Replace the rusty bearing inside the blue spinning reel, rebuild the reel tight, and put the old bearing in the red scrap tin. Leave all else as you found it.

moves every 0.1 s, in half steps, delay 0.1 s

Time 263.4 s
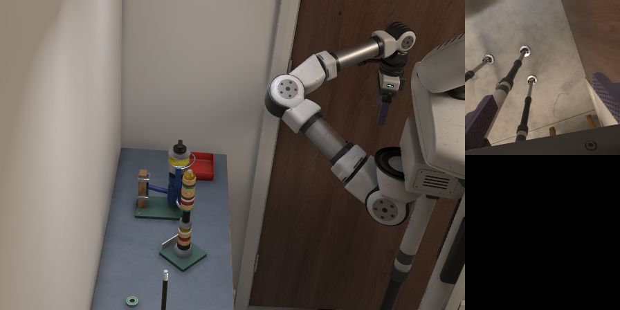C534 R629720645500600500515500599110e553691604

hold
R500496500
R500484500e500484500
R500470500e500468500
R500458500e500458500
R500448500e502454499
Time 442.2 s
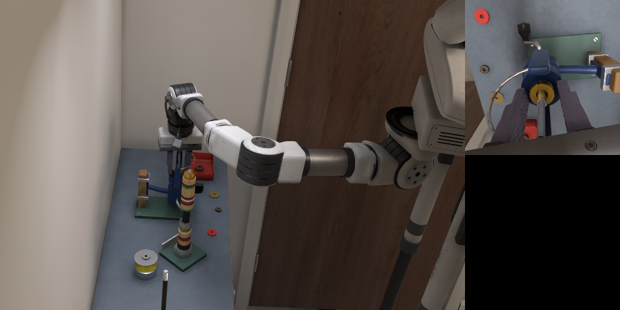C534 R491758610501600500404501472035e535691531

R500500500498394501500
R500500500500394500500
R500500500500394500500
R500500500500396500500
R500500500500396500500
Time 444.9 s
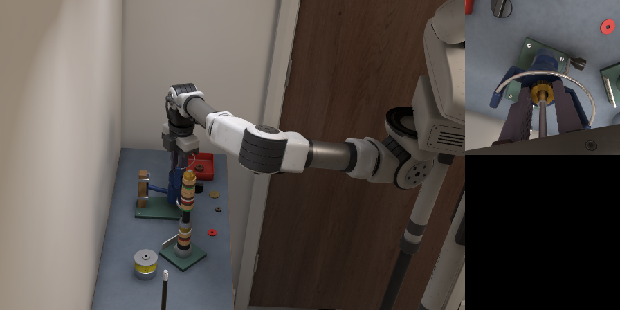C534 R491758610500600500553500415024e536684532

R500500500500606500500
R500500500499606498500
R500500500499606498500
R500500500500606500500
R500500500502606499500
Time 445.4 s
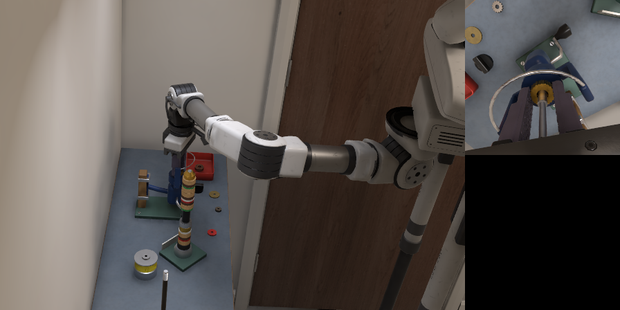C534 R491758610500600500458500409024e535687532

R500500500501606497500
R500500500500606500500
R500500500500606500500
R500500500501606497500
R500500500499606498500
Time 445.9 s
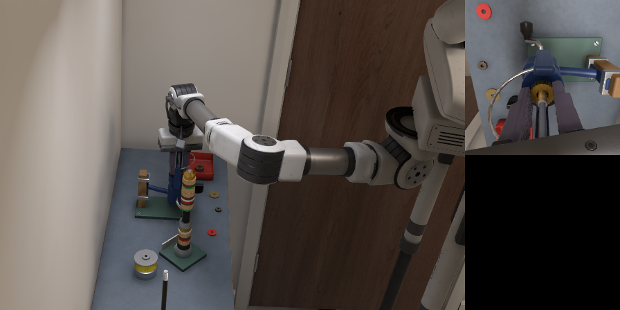C534 R491759610500600500401500484024e535690531

R500500500500606500500
R500500500502606499500
R500500500501606497500
R500500500499606498500
R500500500500606500500
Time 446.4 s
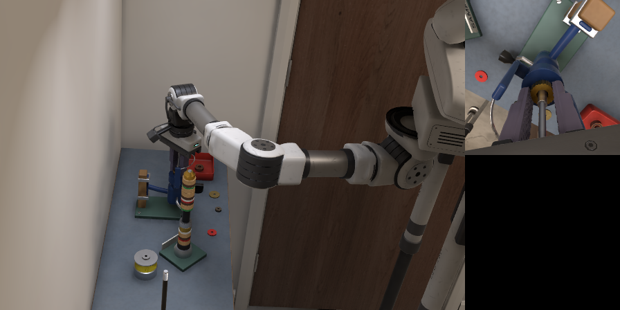C534 R491759610500600500432500573024e535692530

R500500500500606500500
R500500500500606500500
R500500500500606500500
R500500500500606500500
R500500500500606500500
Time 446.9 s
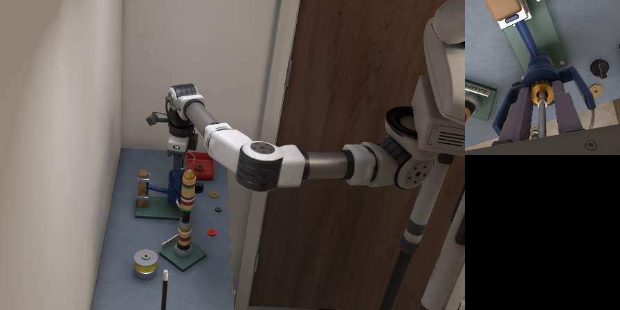C534 R491759610500600500523500597024e535694530

R500500500500598500510
R500500500499562498500
hold
R500500500500504500500
hold
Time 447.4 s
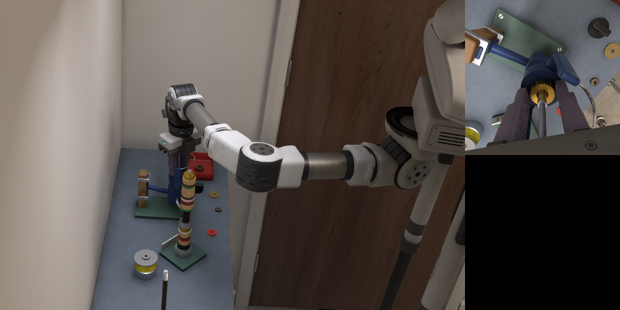C534 R491759610500600500572500569034e535695530

hold
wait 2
R500500500500456500500e501506497
R500500500500410500500
R500500500500392500500
R498500501500392500500
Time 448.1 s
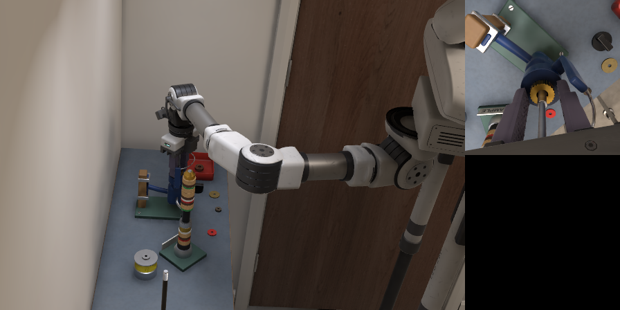C534 R491759610500600500547500588034e535695530

R500500500500392500500
R500500500498392501500
R500500500498392501500
R501500502501392502500
R500500500501392502500
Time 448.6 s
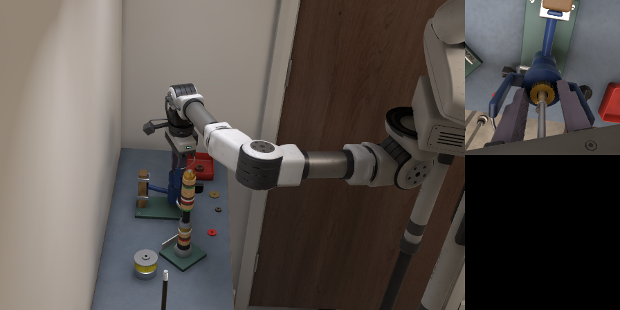C534 R491759610500600499451501587034e535693531

R499500498500392500500
R500500500500392500500
R501500502500392500500
R501500502500392500500
R500500500500392500500
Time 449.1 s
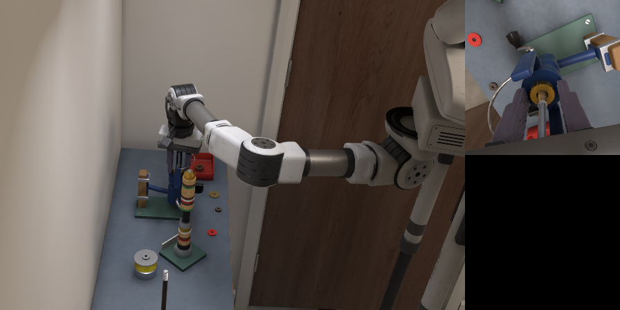C534 R491759610500600500400500505034e535691531

R499500498498392501500
R499500498498392501500e499496503
R500500500501392502500
R500500500501392502500
R500500500500392500500
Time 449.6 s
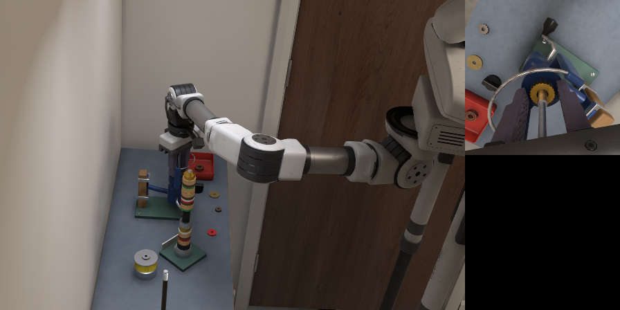C534 R491759610500600500442500419034e535689531

R501498502500392500500
R500500500498392501500
R500500500498392501500
R500500500500392500500
R500500500501392502500
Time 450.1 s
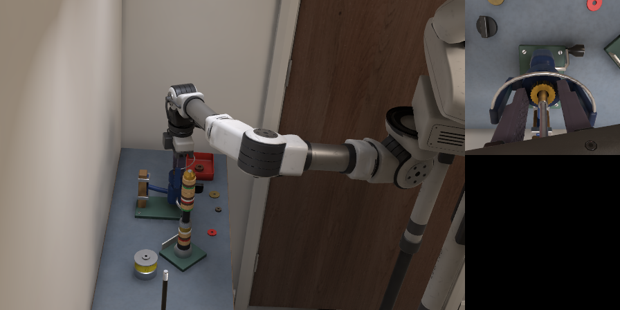C534 R491759610500600500537500407034e535686532

R499500498500392500500
R500500500500400500466
R500500500500434500500
R502500499500472500500
R500500500500492500500
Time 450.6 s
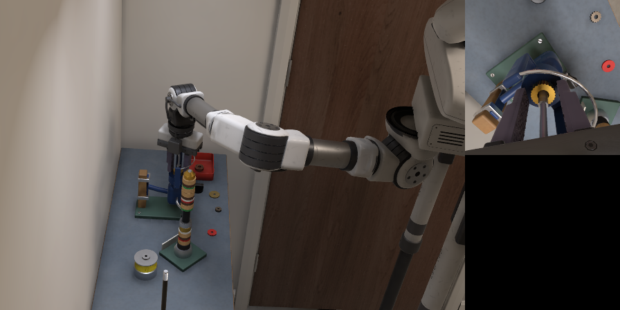C534 R491759610500600500595500469034e536683533

R500500500
hold
hold
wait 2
R500500500500546500500
R500500500500592500500
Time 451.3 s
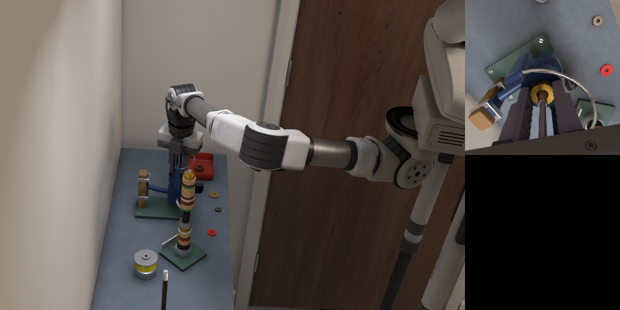C534 R491759610500600500595500469024e536682533

R500500500500610500500
R500500500500610500500
R500500500500612500500
R500500500499612498500
R500500500499612498500
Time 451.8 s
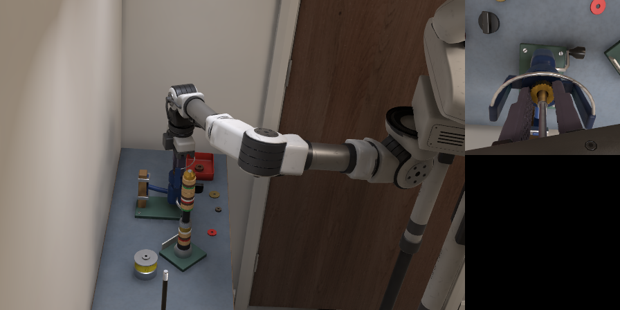C534 R491759610500600500524500403024e536686532

R500500500500612500500
R500500500500610500500
R500500500500610500500
R500500500500612500500
R500500500499612498500
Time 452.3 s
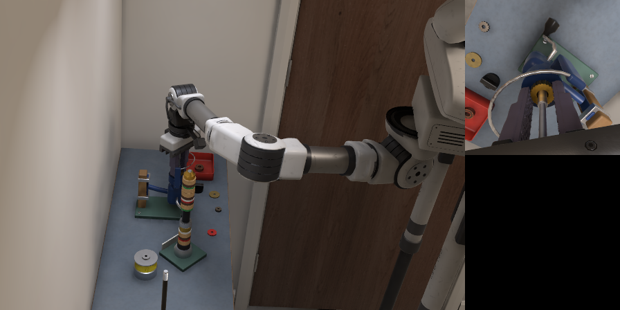C534 R491759610500600500429500429024e535689531

R500500500499612498500e499516498
R500500500501612497500
R500500500501610497500
R500500500500608500500
R500500500500596500500
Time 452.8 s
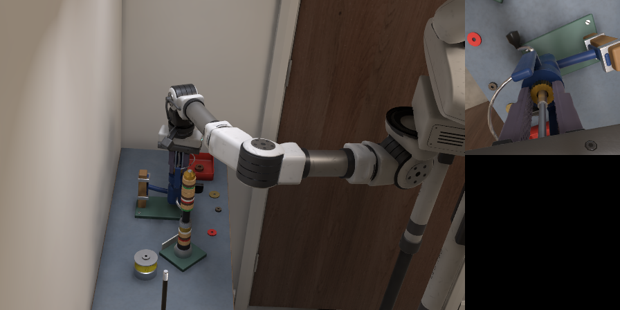C534 R491759610500600500403500524024e535692531

R500500500499584498500
R500500500499580498500
R501500502500580500500
R500500500502578499500
R500500500502570499500
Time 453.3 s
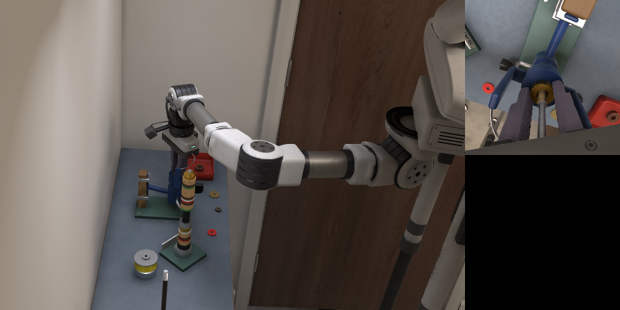C534 R491759610500600500447500585025e535693531

R500500500500546500500
hold
hold
hold
R500500500499502498510
hold
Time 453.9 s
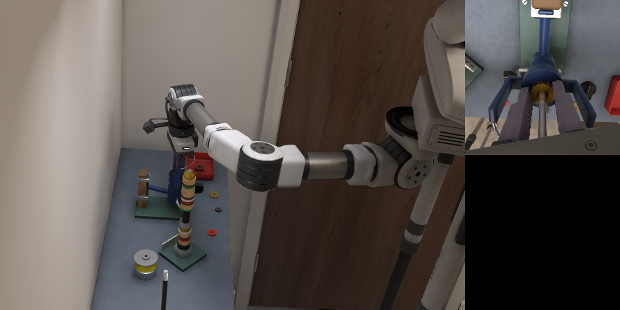C534 R491759610500600500470500595025e535694530

R500500500500502500500
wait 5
R500500500500500500465
hold
hold
hold
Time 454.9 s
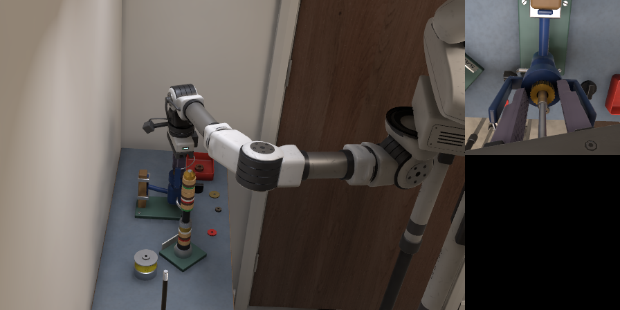C534 R491759610500600500471500596035e535694530

hold
hold
hold
hold
R500500500500514500500
R500500500500538500500
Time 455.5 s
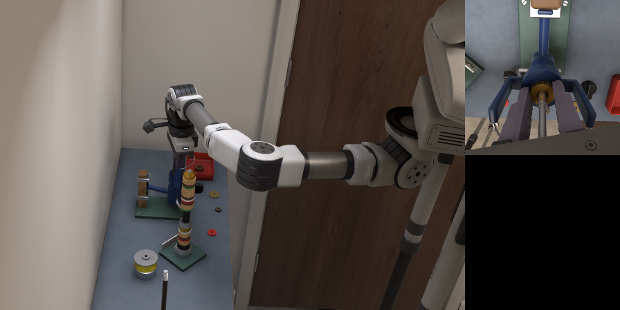C534 R491759610500600500471500596025e535694530

R500500500500558500500
R500500500500564500500
R500500500500564500500
R500500500500566500500
R500500500500552500500
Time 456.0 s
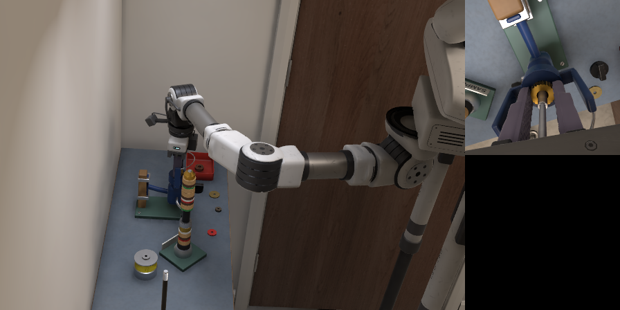C534 R491759610500600500517500599025e535695530

R500500500500526500500
hold
hold
R500500500500500500510
hold
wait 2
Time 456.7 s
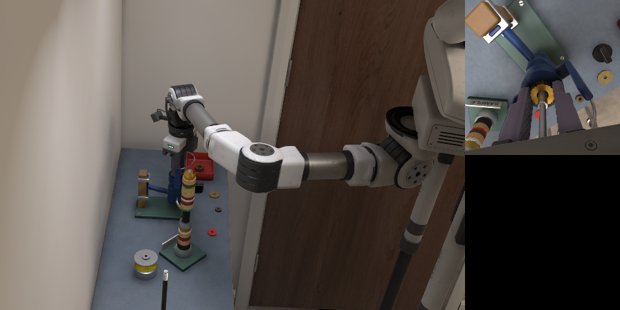C534 R491759610500600500539500592024e535695530

hold
hold
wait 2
R500482500
R500458500
R500434500
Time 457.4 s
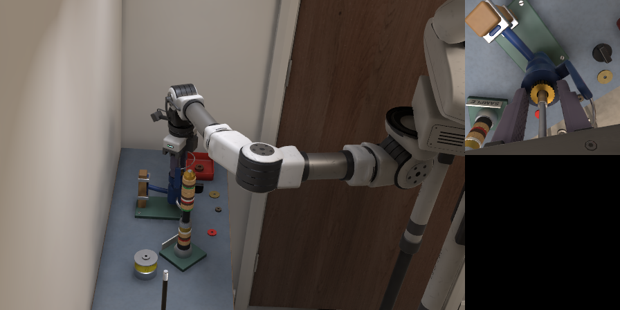C534 R491758610500600500539500592034e535694530

R500420500500500500496
R500414500
R503416501499498498500
R517440503499492498500
R533470504500486500500
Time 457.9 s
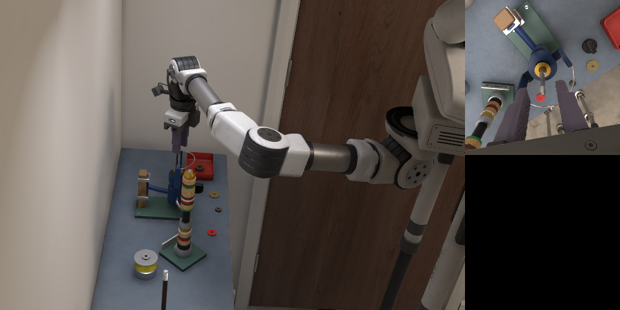C534 R491737610500600500539500592030e536684531

R557510508500476500500
R578544509500468500500
R582572509500466500500
R578586509500468500500
R569598509499472498500e497544488
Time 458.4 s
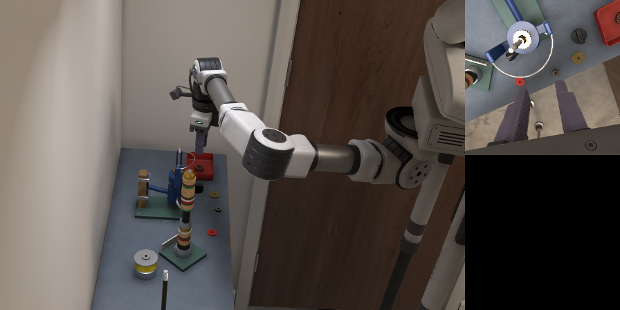C534 R507742612500600500517500599030e538684526

R559604507500476500500e495554494
R543610506500484500500e495552498
R529612504500490500500e495554503
R514608502
R506598499500498500500
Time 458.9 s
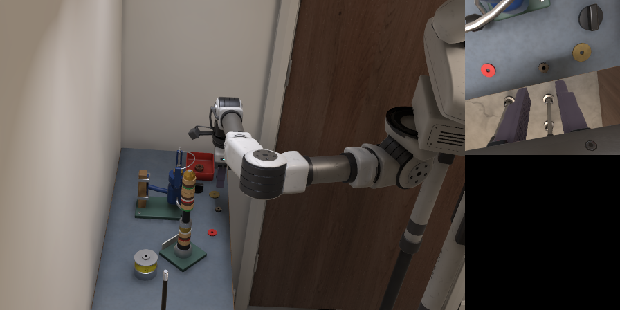C534 R521770613500600500498500600030e537697525

R502570499
R500540500
R500516500
hold
hold
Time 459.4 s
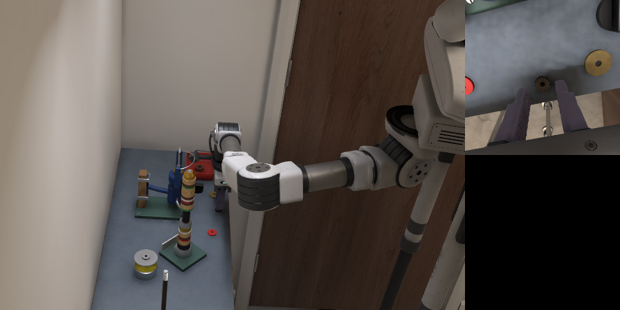C534 R521787613500600500497500600030e536705527

R500512500
R500524500
R500526500
R499520498
R500512500
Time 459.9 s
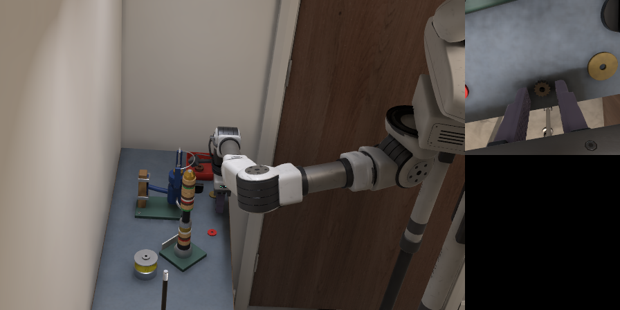C534 R521790613500600500497500600030e536707527

R500504500
hold
R500500500502500499470
hold
hold
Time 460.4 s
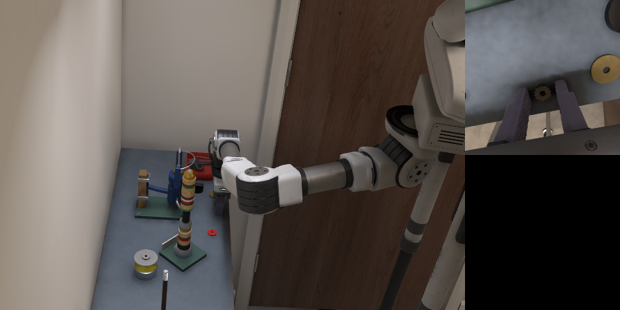C534 R521792613500600500497500600030e536708527

hold
hold
hold
hold
hold
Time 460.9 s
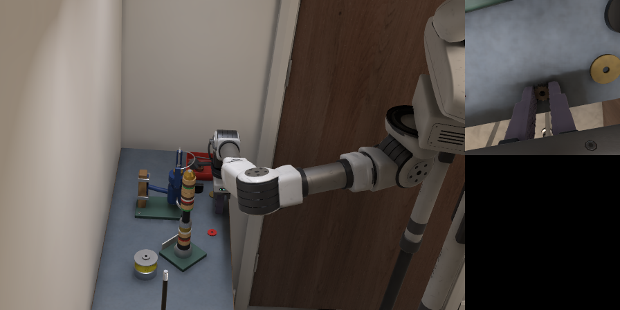C534 R521792613500600501497499600016e536708527

R500478500
R500452500
R497418499
R497392499
R494376501
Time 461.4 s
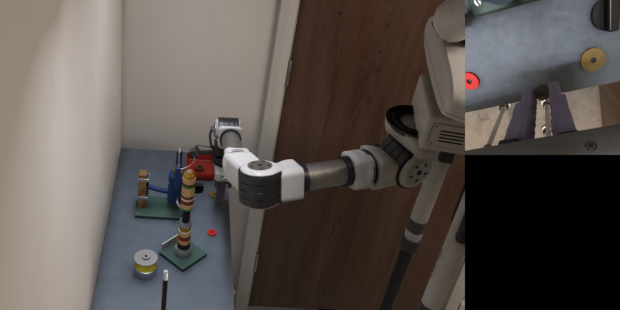C534 R521779613500600501497499600016e536702526

R488374499e505442497
R479376497
R467380496
R448386494
R431398491
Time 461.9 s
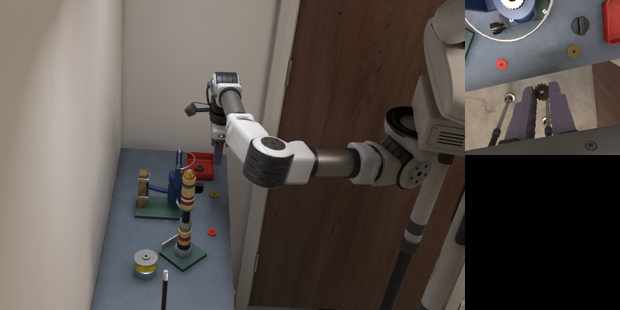C534 R516746612500600501497499600016e538686524

R408424489
R396454488
R413492491498500501500
R441520493
R471532496
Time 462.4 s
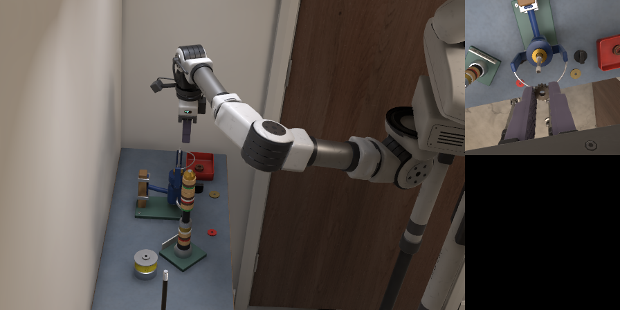C534 R493732610501600500497500600016e537680530

R490528498
hold
R500506500
hold
hold
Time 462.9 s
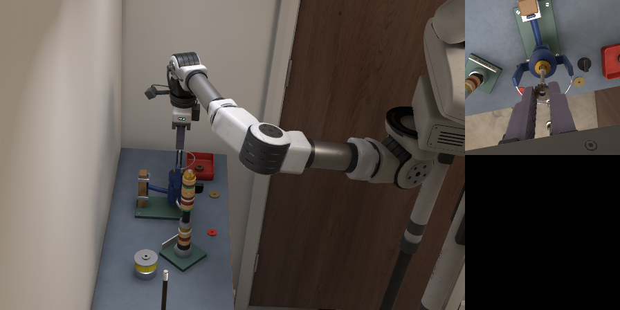C534 R491737610500600500497500600016e536683531

R500502500
R500506500
R500512500
R500516500
hold
R500504500
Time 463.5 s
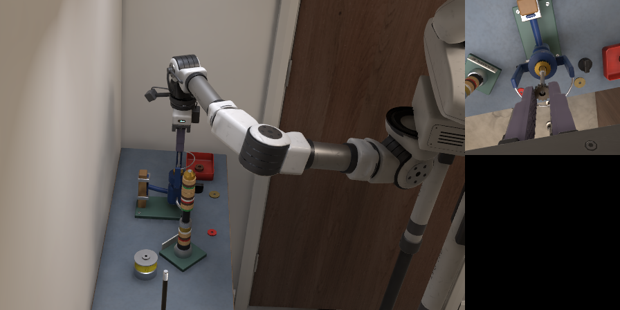C534 R491739610500600500497500600016e536684531

hold
hold
R500524500
R500548500
R500558500
R500550500
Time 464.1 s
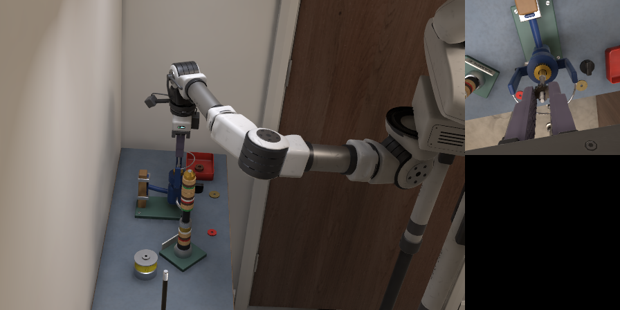C534 R491745610500600500497500600016e536687531

R500532500
R500518500500500500514
hold
hold
hold
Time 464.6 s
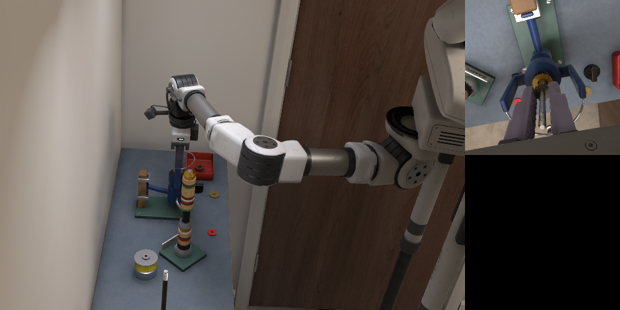C534 R491752610500600500497500600016e535690530

hold
hold
hold
hold
hold
R500478500
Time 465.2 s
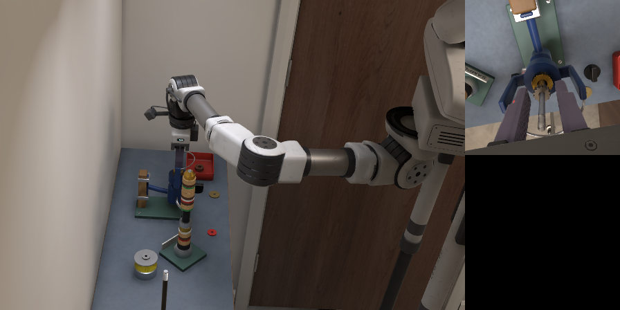C534 R491752610500600500497500600030e535691530

R500454500
R497430499
R501420497500500500506
R510430493
R524454482
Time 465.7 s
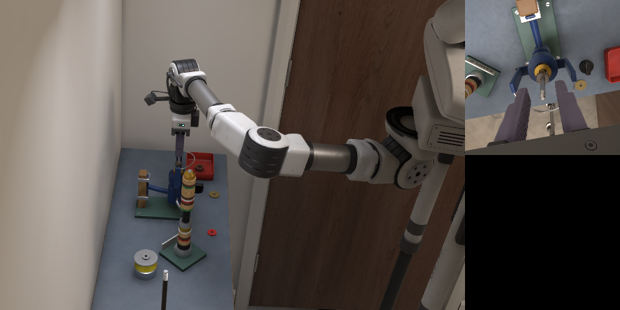C534 R491739610500600500497500600030e536684531

R546496462
R563534447
R570564442
R569582445
R563594452
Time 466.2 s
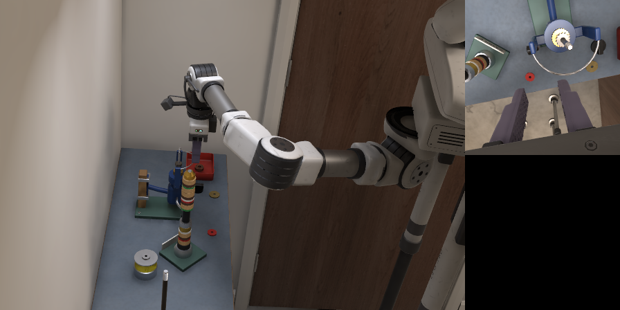C534 R504741599499600500497500600036e542683516

R555602458
R542610467
R529616477
R516614488
R506604495
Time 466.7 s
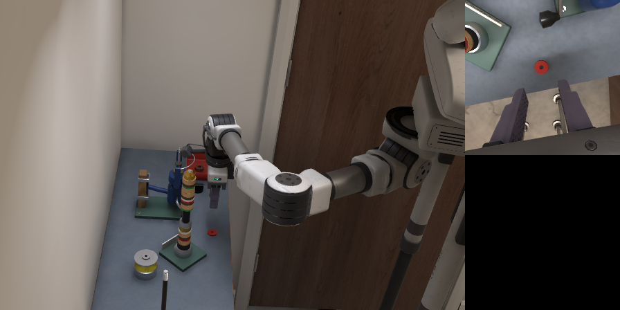C534 R516769589500600500497500600036e548696505

R502576499e496544506
R500544500e498532505
R500518500
hold
hold
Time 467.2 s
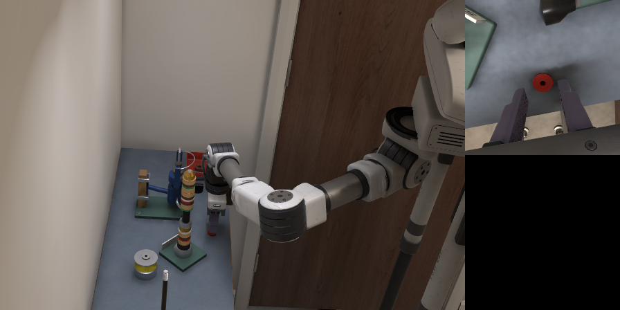C534 R517786588500600500497500600036e547706505

hold
R498512501
R501524502
R501526502
R500520500
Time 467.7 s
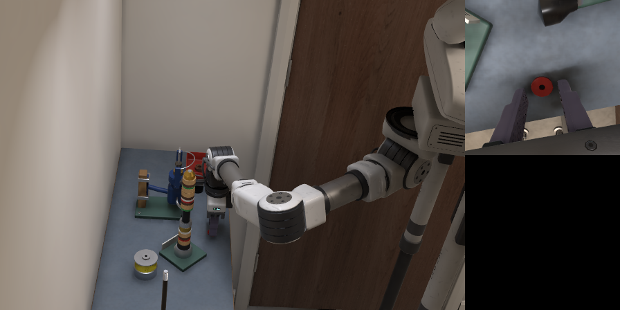C534 R517790588500600500497500600036e547707506

R499512498
hold
hold
R500500500500500500464
hold
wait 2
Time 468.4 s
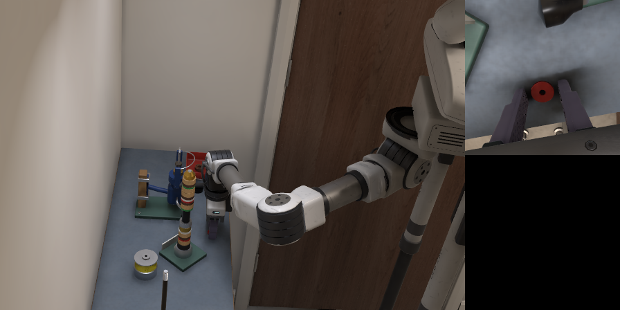C534 R517792588500600500497500600036e547709506

hold
hold
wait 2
R500482500
R500460500
R500430500
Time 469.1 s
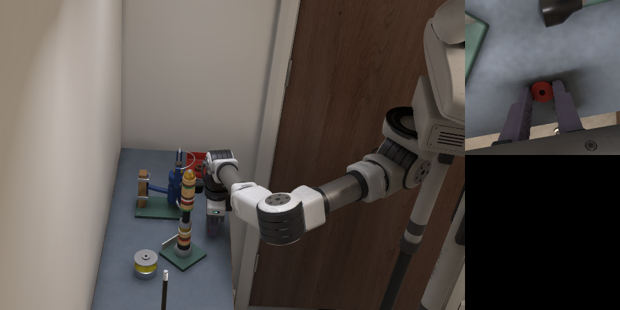C534 R517791588500600500497500600025e547708506

R498404501
R496390502
R494386505e504448498
R487386511
R478388515
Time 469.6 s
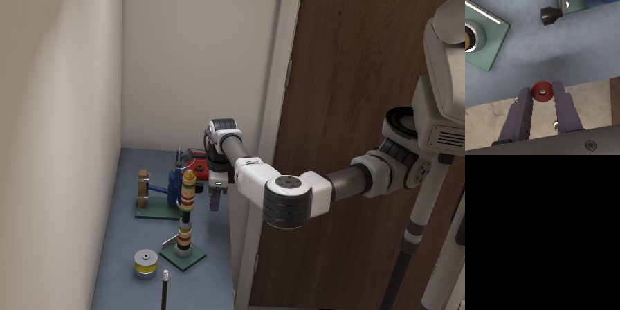C534 R516766589499600500497500600025e548695504

R469392524
R460400533
R446414544
R433430555
R425456561
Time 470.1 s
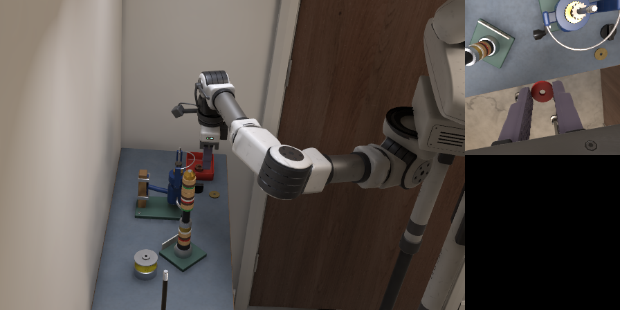C534 R507738596500600500497500600025e544682513

R423482562
R440508547
R465524528
R485528510
R496524502
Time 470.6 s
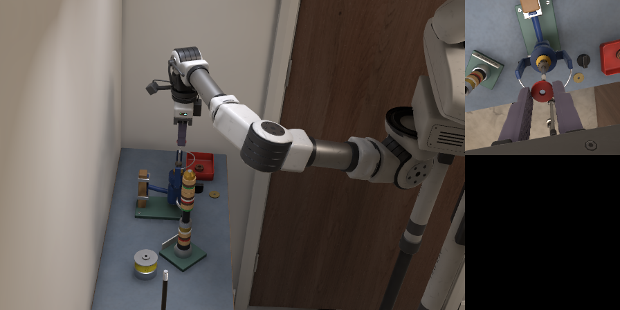C534 R491734610500600500497500600025e537682531

R500514500
R500506500
hold
hold
R500504500
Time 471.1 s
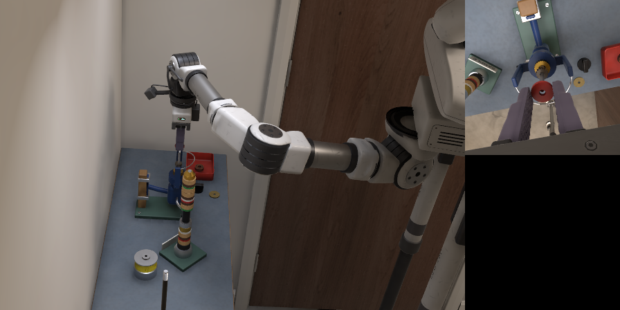C534 R491737610500600500497500600025e536683531

R499508498
R499512498
R500514500
R500514500
hold
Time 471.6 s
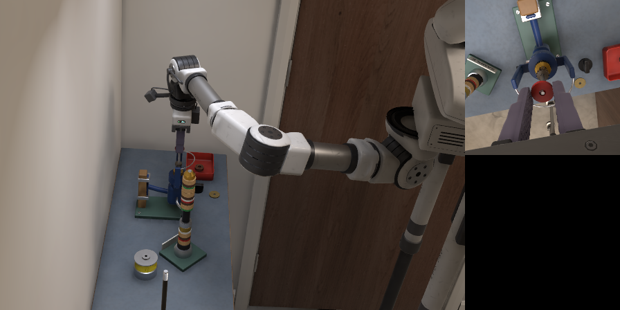C534 R491740610500600500497500600025e536684531

hold
hold
R498520501
R498540501
R498550501
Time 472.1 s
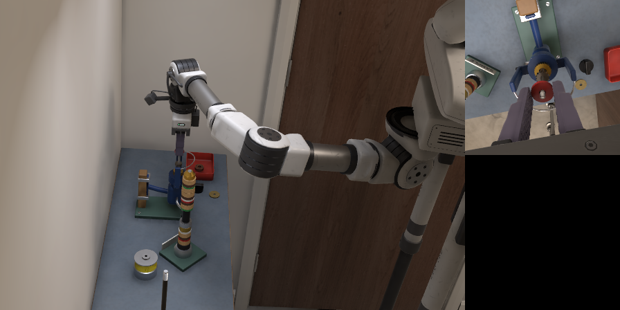C534 R491742610500600500497500600025e536685531

R498546501
R500530500
R500516500500500500511
hold
hold
